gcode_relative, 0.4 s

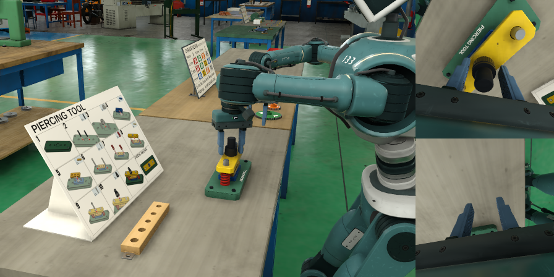R 378 -261 116, -1 0 -100, -100 -1 1, 40. L 418 0 102, 0 0 -100, 87 49 0, 50. Base. Camera 205 1199 574, 22 -92 -34, -97 -24 3

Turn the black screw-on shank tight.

T2 G91 G1 X-1.0 Y-0.5 Z0.6 A0.0 B-0.4 C45.0 S50.4
